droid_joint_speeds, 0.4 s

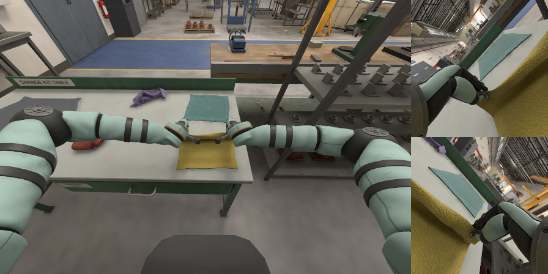R joints 75 47 -80 103 43 -80 114, 585 -108 276, 29 0 -96, 96 0 29, 1, tips 11 25 104, 18 38 104, 4 40 106. L joints 87 45 -95 102 44 -77 125, 584 92 276, 30 0 -96, -96 0 -30, 0, tips 12 -28 105, 18 -40 105, 3 -39 105. Torso joints 245. Base. Head 0 42. Camera 142 0 751, 65 0 -76, 0 -100 0

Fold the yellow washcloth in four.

[-0.20, 0.05, -0.04, 0.39, -0.40, -0.39, 0.40, 1.00, 0.000, 0.000, 0.000, 0.000, 0.000, 0.000, 0.000, 0.000, 0.000, -0.17, 0.03, -0.01, 0.37, -0.30, -0.53, 0.44, 1.00, 0.000, 0.000, 0.000, 0.000, 0.000, 0.000, 0.000, 0.000, 0.000, 0.001, 0.000, 0.000, 0.000, 0.00, 0.00]
